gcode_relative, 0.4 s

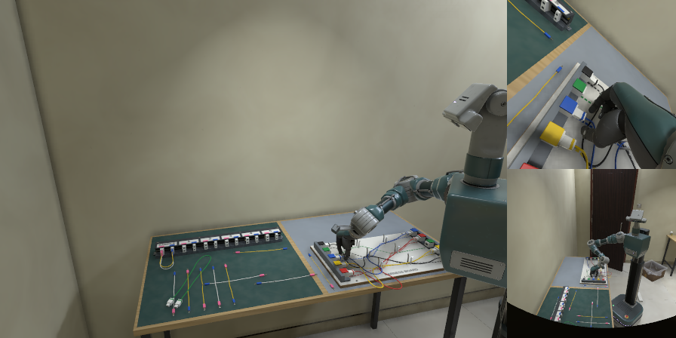R 435 -174 42, 0 0 -100, 74 -68 0, 14, tips 15 27 124, 15 69 125, 7 43 74, -10 40 65, -22 39 59. Base. Camera 90 928 745, 55 -78 -29, -82 -57 -2

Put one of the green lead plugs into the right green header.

G91 G1 X0.1 Y0.5 Z60.7 A0.0 B0.0 C0.0 S12.6
M100 (index) -0.1 -1.0 0.0
M100 (base) -0.1 -0.1 0.0
